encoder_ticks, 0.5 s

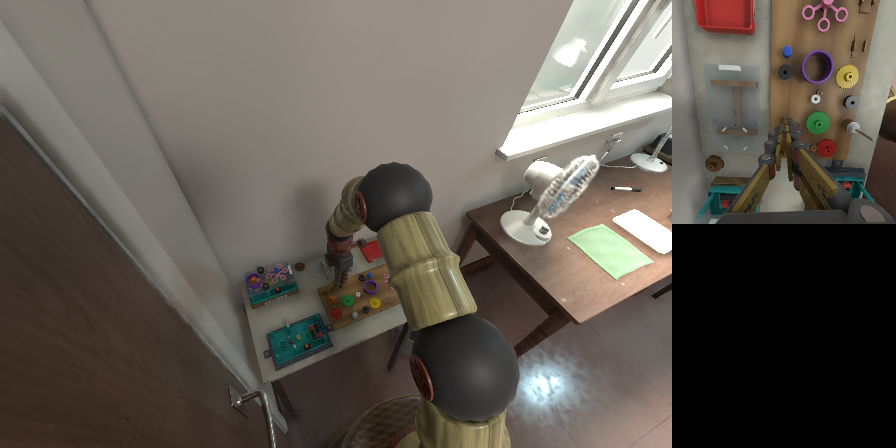R joints -7 28 35 86 0 31 -102, 603 69 66, 0 0 -100, -95 -32 0, 3. Torso joints 265. Camera 58 179 976, 66 -12 -74, -17 -99 0
1970,2363,2449,3025,2048,2402,890,3,265

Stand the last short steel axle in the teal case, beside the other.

1923,2256,2439,3100,2047,2445,938,0,266
